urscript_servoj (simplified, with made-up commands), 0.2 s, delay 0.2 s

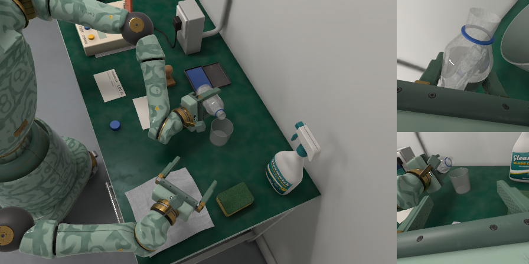R joints 80 10 -67 39 -49 60 -110, 707 38 117, 21 97 -14, 98 -21 -1, 110. L joints 97 18 -120 73 73 -137 -74, 677 309 93, 51 85 -9, 21 -23 -95, 57. Torso joints 205. Camera 757 -290 921, -9 49 -87, 93 35 10
right: servoj([1.3899, 0.1664, -1.1655, 0.6784, -0.8597, 1.0391, -1.9141])
right: rq_move(0)
left: servoj([1.6998, 0.3193, -2.0996, 1.2766, 1.2826, -2.3959, -1.2857])
left: rq_move(122)
set_torso([0.205])

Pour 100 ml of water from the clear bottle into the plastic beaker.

left: servoj([1.7022, 0.3076, -2.1101, 1.2612, 1.2946, -2.4121, -1.3566])
left: rq_move(128)
